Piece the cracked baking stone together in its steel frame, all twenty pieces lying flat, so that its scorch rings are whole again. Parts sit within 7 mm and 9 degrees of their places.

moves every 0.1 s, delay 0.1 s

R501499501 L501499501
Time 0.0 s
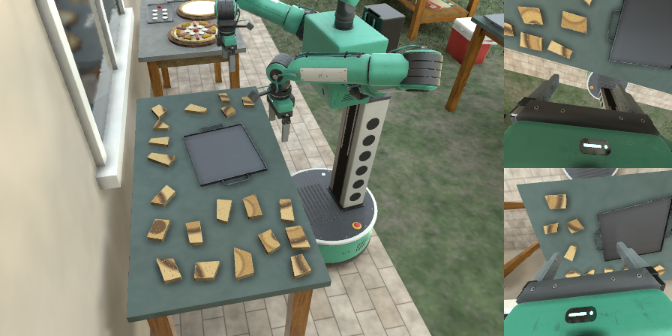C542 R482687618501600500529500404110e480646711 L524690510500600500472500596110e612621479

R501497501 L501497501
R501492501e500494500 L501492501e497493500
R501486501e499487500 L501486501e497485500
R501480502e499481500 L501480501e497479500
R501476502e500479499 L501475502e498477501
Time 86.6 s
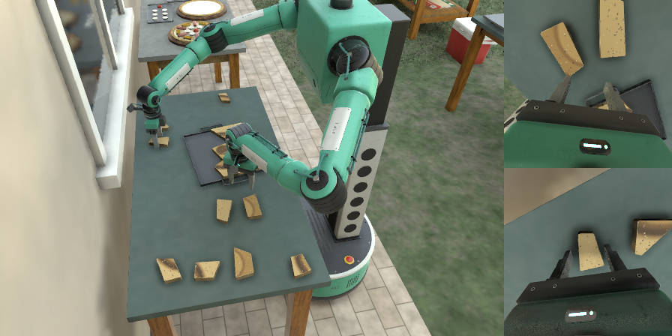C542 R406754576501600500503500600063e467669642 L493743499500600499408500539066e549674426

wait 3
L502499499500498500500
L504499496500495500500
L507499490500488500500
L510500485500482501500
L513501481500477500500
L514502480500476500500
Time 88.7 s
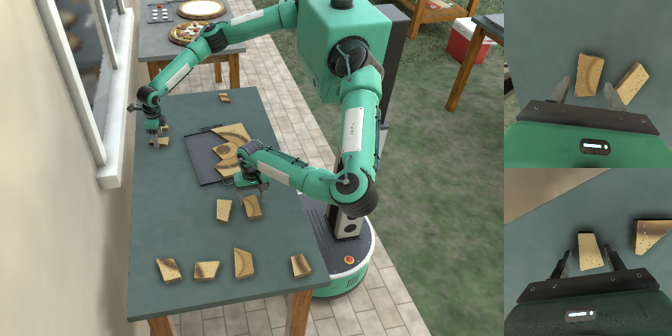C542 R406754576501600500503500600063e467669642 L503748484500600500402500480066e566670420

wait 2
L501503501
L501506502
L501508502
L501509501
L500508501
L500506501499500501500e495501501
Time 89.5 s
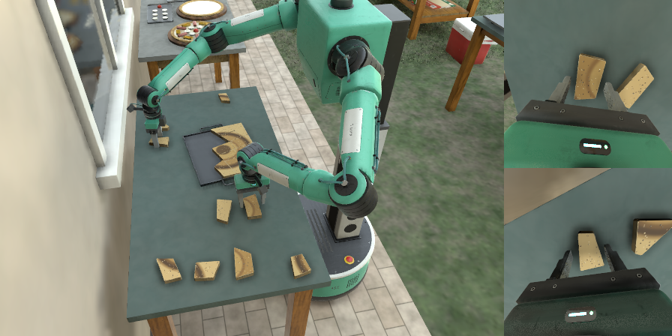C542 R406754576501600500503500600063e467669642 L503752484500600500402500480066e566672421

L501504501
L501502501
hold
hold
hold
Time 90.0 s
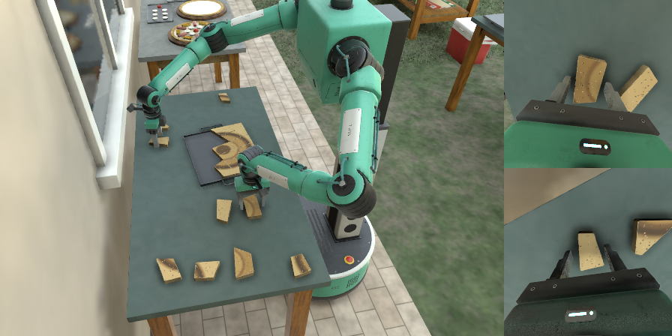C542 R406754576501600500503500600063e467669642 L503754484500600499402499480066e565672421

L501499501500500500460
L501499501500500500460
L501499501500500500460
L501499501500500500460
L501499501500500500490
L501499501500500500490
L501495501500500500490
L501489501
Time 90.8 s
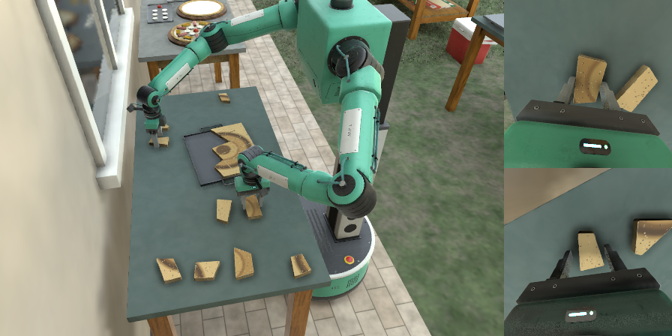C542 R406754576501600500503500600063e467669642 L503754484500600499402499480048e565672421

L499482502500502500500
L497476506500506500500
L492476515499516500500
L485482527499530500500
L479490536499541500500
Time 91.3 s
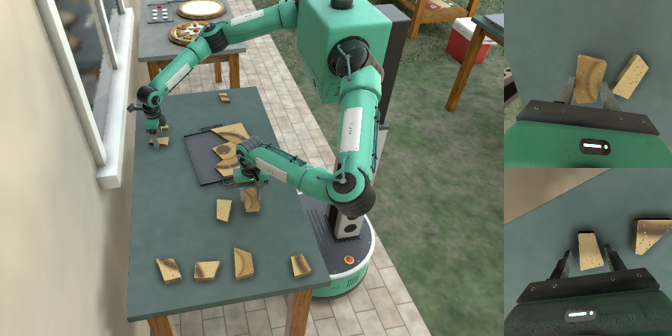C542 R406753576501600500503500600063e467669642 L501745487500600499400500492048e563671421

L476496541500548500500e453511521
L474498544500551500500e450508524
L474498544500552500500e450507528
L475499545500552500500e452506530
L475499545500552500500e453502532
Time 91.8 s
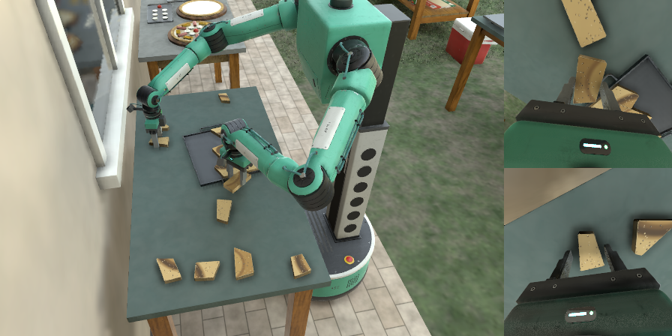C542 R406754576501600500503500600063e467669642 L488743508500600499430500571048e539676432

L474498545500552500500e454499534
L474498545500553500500e456497536
L475499544500552500500e459495537
L475499542500551500500e462494538
L478500539500546500500e468494536
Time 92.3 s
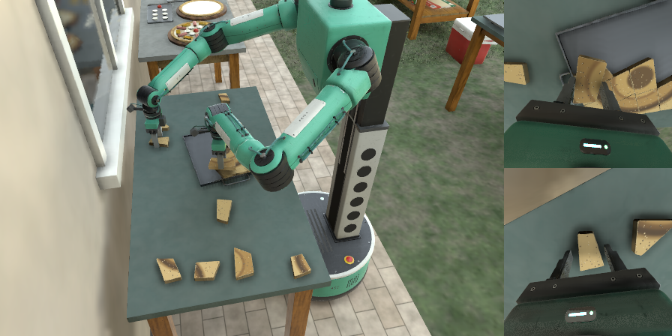C542 R406754576501600500503500600063e467669642 L473744532500600499520501598048e515675450

L481502534500540501500e474495533
L485503527500533501500
L489503519500524500500
L494503512500515500500
L497502506501508500500
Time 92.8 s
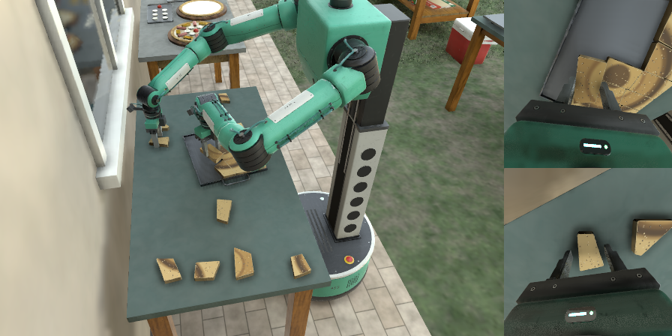C542 R406754577501600499503501600063e467669642 L463745548500600499578501563048e502673466

L499500502
hold
hold
hold
hold
L502499499
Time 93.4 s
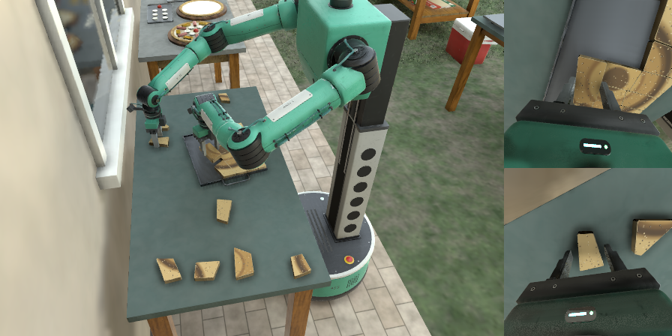C542 R406754576501600499503500600063e467669642 L462746550500600500582500557048e502673468

hold
hold
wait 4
L502503500
L502507500500501500500
L501508500
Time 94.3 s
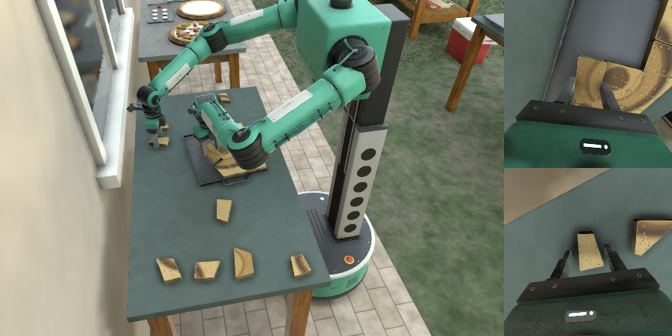C542 R406754576501600499503500600063e467669642 L462747550500600500582500558048e502674468

L501506500
L501505500
L501504500
L501504500
L501504500
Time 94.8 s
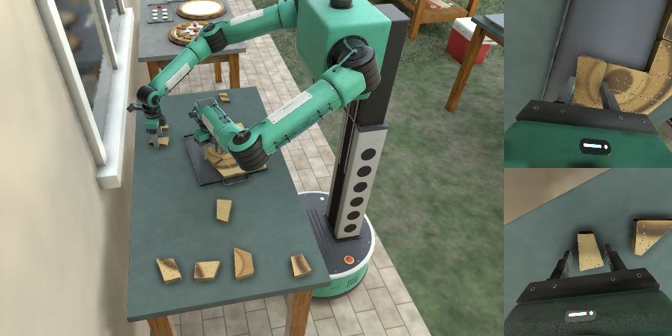C542 R406754576501600499503500600063e467669642 L462751550500600500582500557048e502676468

L503502500
L505500500
hold
hold
hold
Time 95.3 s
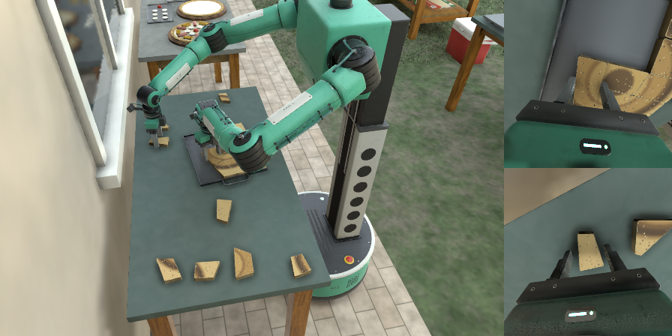C542 R406754576501600499503500600063e467669642 L463752550500600500582500557048e503676468

R501499500500500500460 L501499500500500500525
R501499500500500500460
R502499500500500500460
R502499500500500500490
R501495501500500500490 L501496500
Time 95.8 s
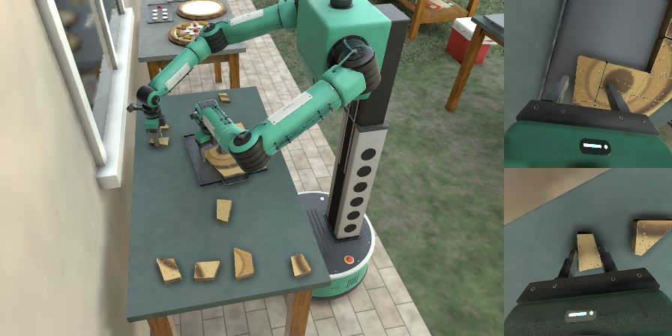C542 R406754576501600499503501600042e467669642 L463752550500600500582500557073e503676468

R501489501500500500490 L501491500
R502481499 L502486497500499500500
R505475496500499500500 L502481492500498500500
R511475491500497500500 L502480479500495500500e505487482
R519482483500495500500 L502486461500491500500e514487470
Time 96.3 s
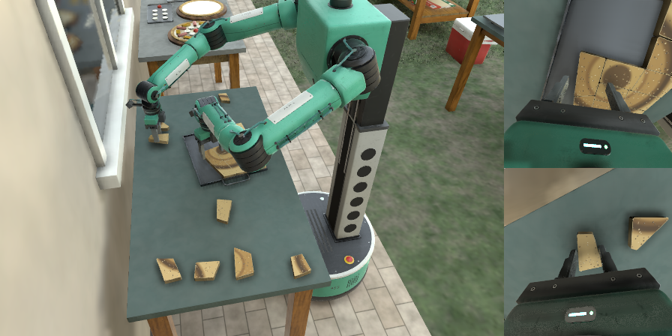C542 R406747576501600499503501600042e466665644 L464747548500600500582500558073e503674466

R525490476500494500500 L503493446500488500500
R529495472500493500500 L503496437500487500500
R532499471500492500500 L503499433500486500500
R532499471500492500500 L503499433500485500500e535490461
R531499472500492500500 L503499434499485500500e534489466
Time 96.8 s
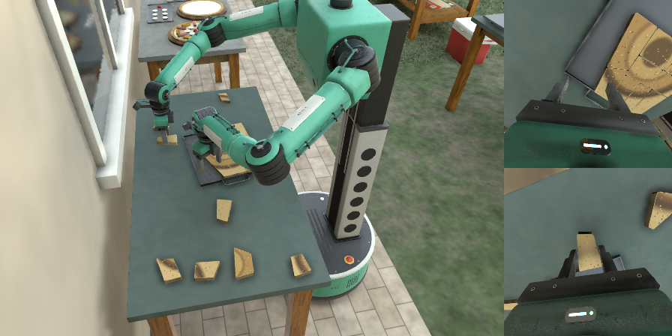C542 R419742564501600500491500600042e465663643 L464743520500600500567500574073e517669445

R531499472500492500500 L503499434499485500500e534490470
R531499472500492500500 L503499434500485500500e534490473
R531499471499492499500 L503499434500485500500
R530499472499492499500 L502499435499485500500
R530499473500492500500 L502499435499485500500
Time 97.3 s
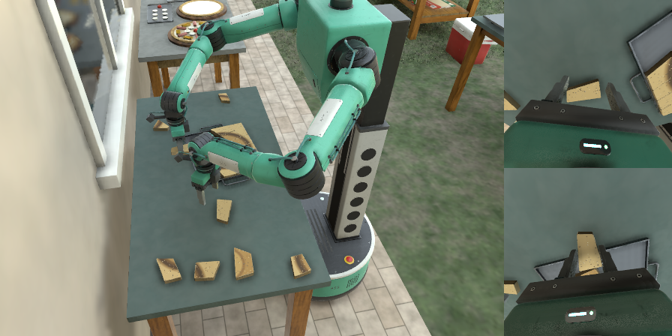C542 R435742548501600500476501597042e465665635 L465743483500600500544500590073e536663428

R531499473500492500500 L503499435500485500500
R531499473500492500500 L503499434500485500500e522491489
R531499473500492500500 L503499436499486500500e516491492
R530500473499492500500 L502500437499486500500
R527502476499493500500 L502503442499487501500
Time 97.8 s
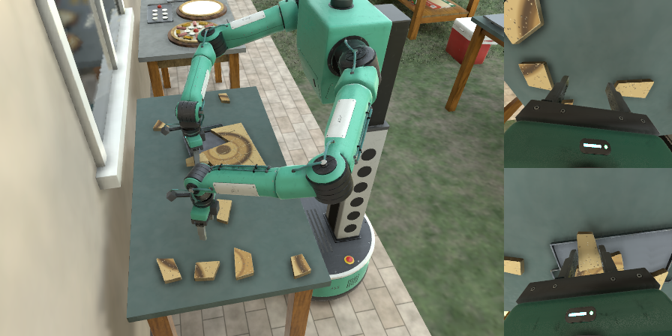C542 R452742532501600500462500592042e467666623 L467743447501600500517500599073e551658421

R524502479500494500500 L502505449499488501500
R520503483500495500500 L502506459500491500500
R515503488500496500500 L502506472500493500500
R509503494 L501505483499496500500
R504502498499499500500 L501503492499498500500
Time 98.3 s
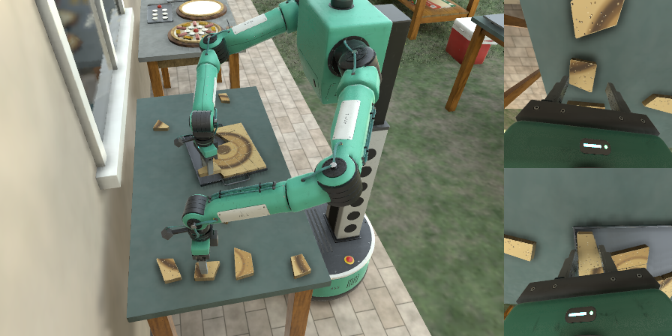C542 R463744521501600500452501588042e469668613 L467747422501600500498500600073e555659420

R502501500 L501502498
R501499501
hold
hold
hold
hold
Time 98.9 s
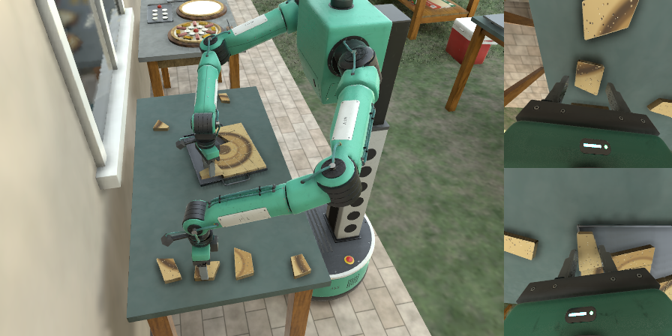C542 R464745520501600499451501587042e469669613 L467748419501600500496501600073e554659420

R500499502 L500498502
hold
R501499502
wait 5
R499502501501500500500 L502502501
R498505501501499500500 L502505501
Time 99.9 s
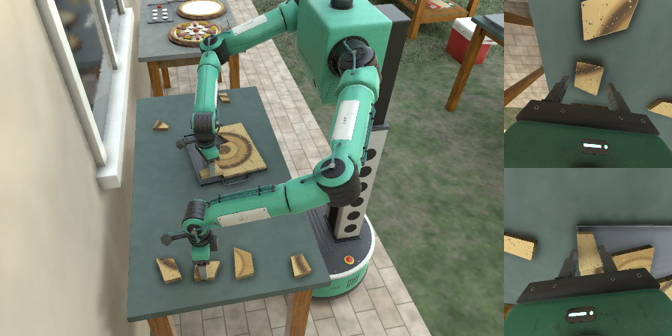C542 R464745520501600499451501587042e469669613 L467748419501600499496501600073e554659420

R499507501 L501508501
R501507501 L501508501500500501500
R502506502 L501507501e495502502
R503504502 L501505501
R503504502 L501503501
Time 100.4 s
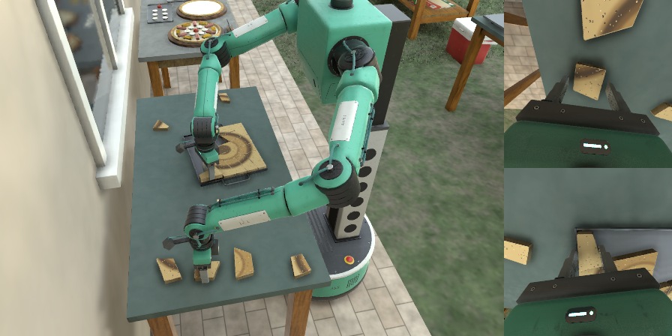C542 R464750521501600500450500587042e470670612 L467753419500600500496500600073e554661420

R502505502 L501502501
R501504501
R501502500
hold
hold
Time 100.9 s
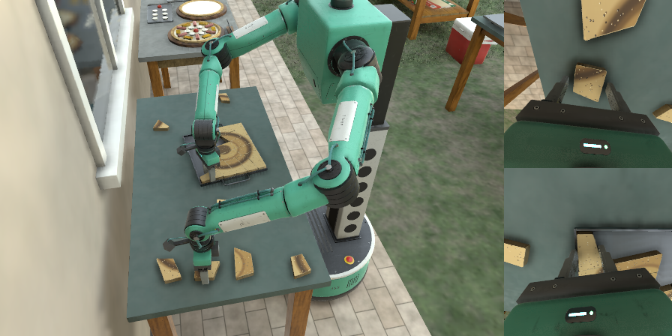C542 R464752520501600500450500587042e471672612 L467754419500600500496500600073e553661421

R501499501
R501499501
R501499501500500500540 L501498502500500500460
R501499501500500500540 L501498502500500500460
R501499501500500500540 L501498501500500500460
L501499501500500500490
L500499501500500500490
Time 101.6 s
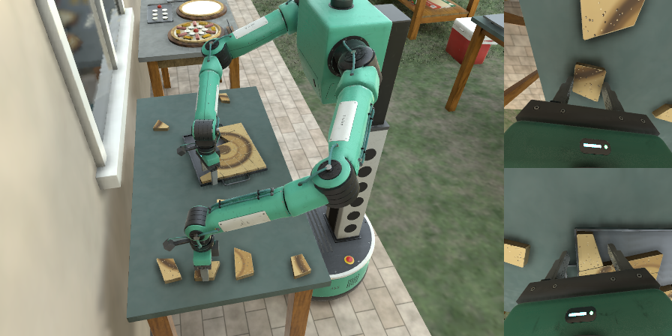C542 R464752520501600500450500587084e471672611 L467754419500600500496500600056e553661421

L500499501500500500490
R501498501 L501498501
R501493501 L501492501
R501487502 L501485502
R498482505500503501500 L500478506499503500500
R494479510500508501500 L500475513499508500500
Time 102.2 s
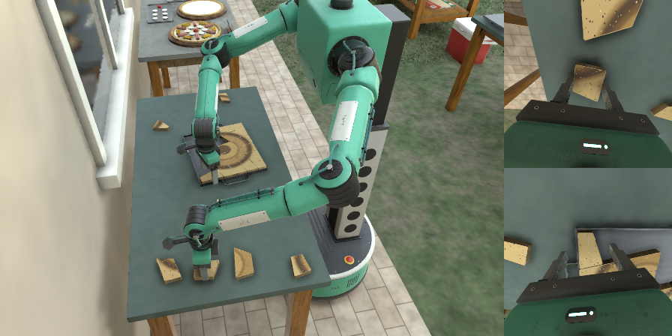C542 R464750520501600500450500587083e470671612 L467751419500600500496500600056e554660420

R486482522499518500500 L498479531500519500500
R476489535499528500500 L497486548500529500500
R469495545500535500500 L495493560500537500500e484500505
R467497548500539499500 L495497565500541500500e478503508
R467499548500540500500 L494498566500542500500e476505510
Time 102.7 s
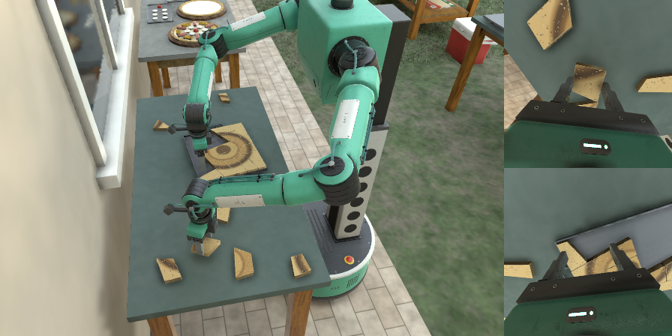C542 R454743534500600500488500599083e467668626 L466743438500600499536501593056e552658420

R467499548500540500500 L495499567500542500500e472507513
R467499549500540500500 L495499567500542500500e470507515
R466498549500540500500 L495498567500542500500e465507519
R467499549500540500500 L494498566500541500500e464506521
R467499548500540500500 L495499565500541500500e463506524
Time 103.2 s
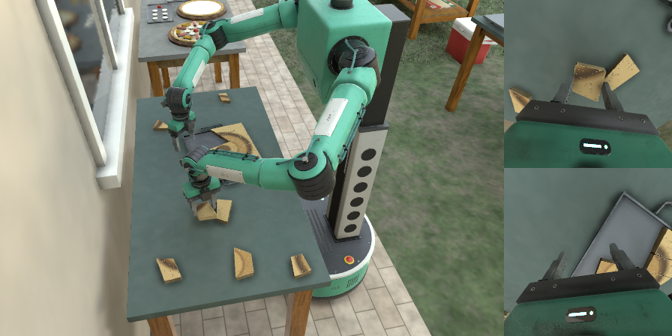C542 R436742560501600499559500581083e467668647 L462743474500600499592500539056e538660427

R466499549500540500500 L495499566500542500500
R467499548500539501500 L495498565500541500500
R468501548500539501500 L495499565500541500500
R469502545500538500500 L495500563500540500500e462503536
R472504540500533500500 L496502555500535500500
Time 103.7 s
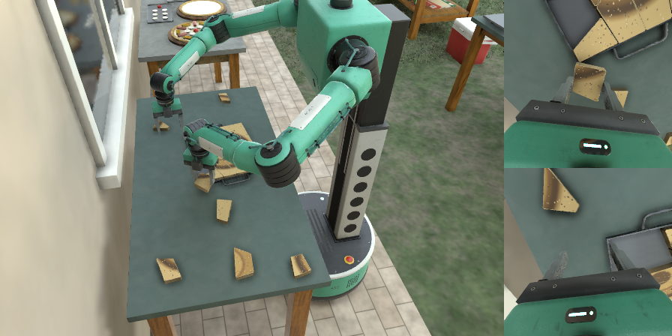C542 R417743585500600499598500519083e470668662 L459743509500600499593500463056e519664442

R477505534500528500500e501500504 L496503546500529500500
R483506525501521500500 L498503534501522500500
R489506517501515501500 L499502523501516501500
R495505509500508501500 L500502513501509501500
R498502504500503500500 L500501506500504500500
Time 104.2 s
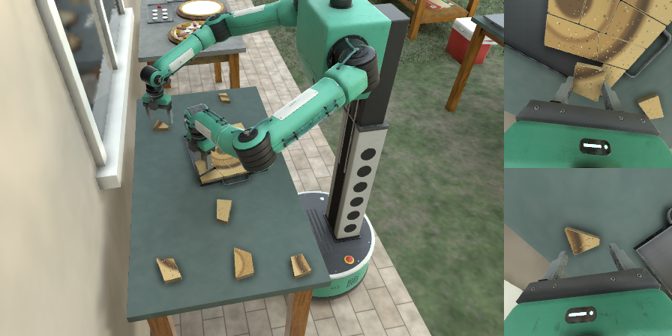C542 R405747602501600499596499471083e471668666 L457745531500600499563500423056e506665456

R500500501500501500500 L501500502
hold
hold
R501499500
hold
hold
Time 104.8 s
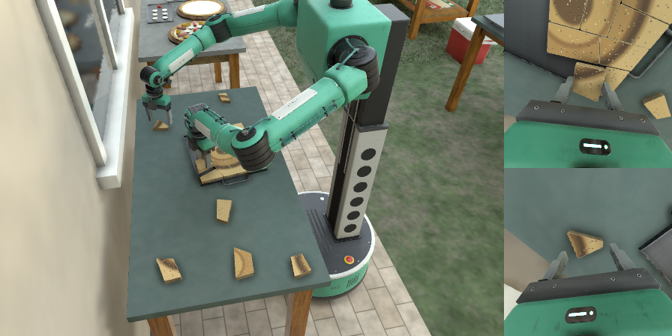C542 R404748603501600499595499468083e471669666 L457746533500600499561499420056e505666458

R502499499 L501499499
R502499498 L501499498
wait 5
L501499500
hold
hold
R501502501 L501502500
R501506501 L501506499
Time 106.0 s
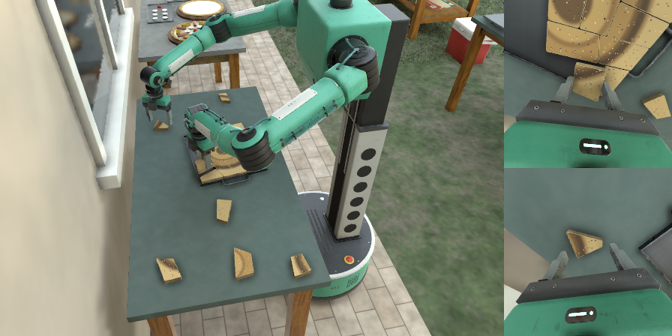C542 R404748602501600499595499469083e471669665 L456746533500600499561499421056e505666458

R501508500 L501508499
R501508500 L501507500
R501507500 L503505500
R501506500 L504504499
R501504500 L503505499
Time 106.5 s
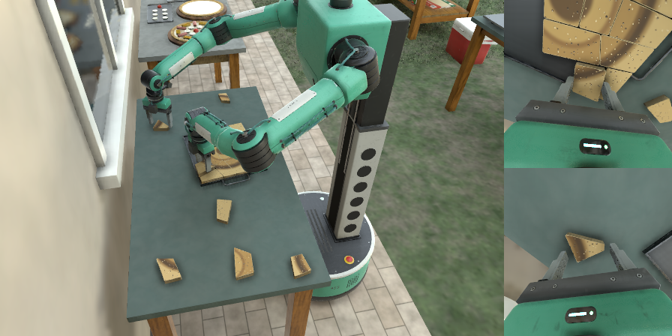C542 R404752603501600499595499468083e472671664 L457750532500600499561499421056e506668458

R502502500 L502505500
L501503500
R501499500 L501500499
L502499499
hold
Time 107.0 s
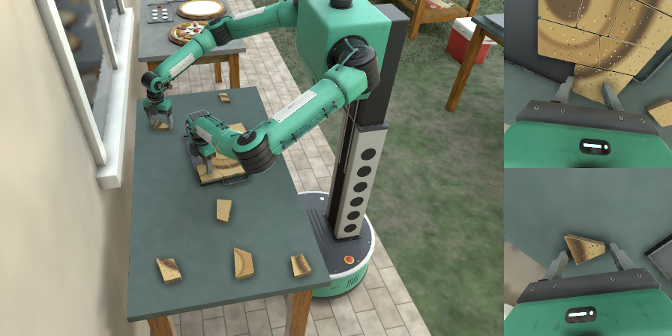C542 R404754603501600499595499469083e472672664 L457753532500600499561499421056e506669458

hold
hold
L501499500500500500515
hold
hold
hold
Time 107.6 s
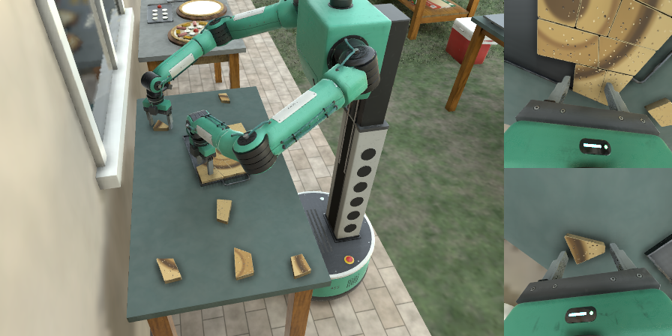C542 R404753603501600499595499469083e472672664 L457753532500600500561499421071e506669458

L501496500
L501491500
L502485497500499500500
L504480492500498500500
L508481481500495500500
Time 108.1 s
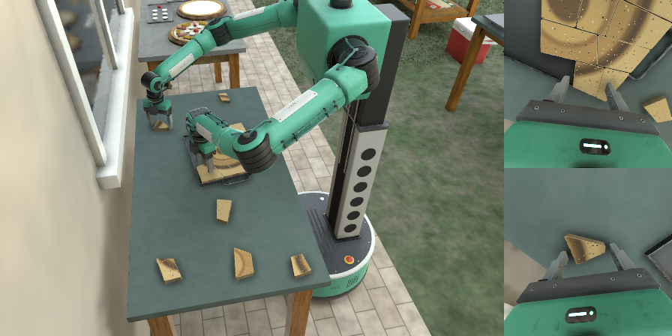C542 R404754603501600499595499469083e472672664 L458748531500600499561499421071e506667457

L514486464500490500500e519489472
L519492450500486500500e529489463
L522496442500484500500
L523499439500484500500
L524500438500483500500
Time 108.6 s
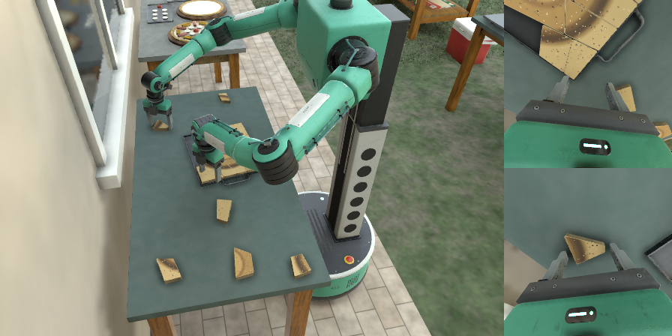C542 R404753603501600499595499469083e472672664 L466743508500600500577500437071e519662441

L523500439500483500500
L523499439500483499500e545489472
L523499439500483499500e544488476
L523499439499483500500e544488479
L523500440499484500500e542489483
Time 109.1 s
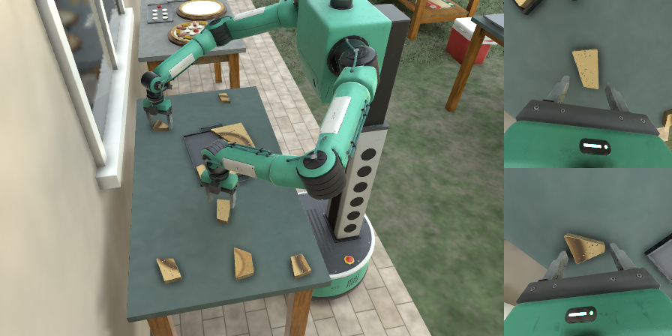C542 R404753603501600499595499469083e472672664 L478743474500600500593500464071e545657423

L523499439500484500500
L522500441500484500500
L522501442499484500500
L520503446499485500500
L518505453500487500500
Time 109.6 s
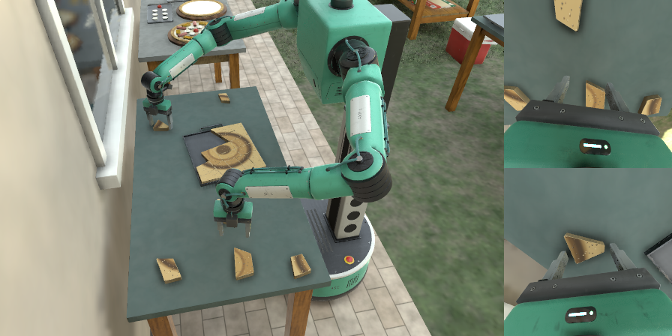C542 R404753602501600499595499469083e472672664 L490744441500600499600500494071e569651415

L514506464500489500500
L511507473499492500500
L507506483499495500500
L503504492
L501502498
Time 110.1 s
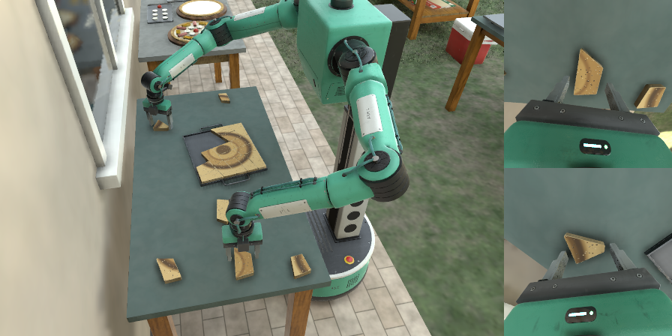C542 R404753602501600499595499469083e472672664 L496748425500600499600500510071e577649414

L501500501500500500500
hold
hold
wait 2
L500498503
hold
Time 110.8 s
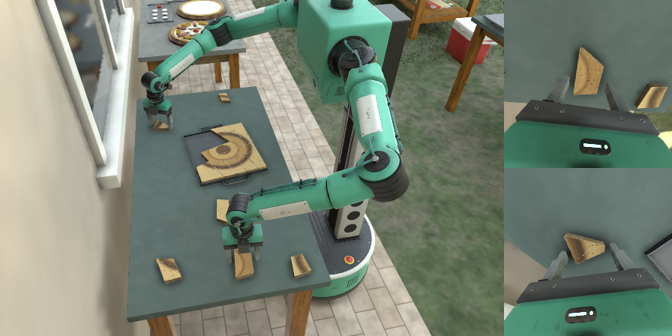C542 R404753602501600499595499469083e472672664 L496748425501600500600499510071e577650414

hold
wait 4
L501502501
L502506501
L502509501
L501509501
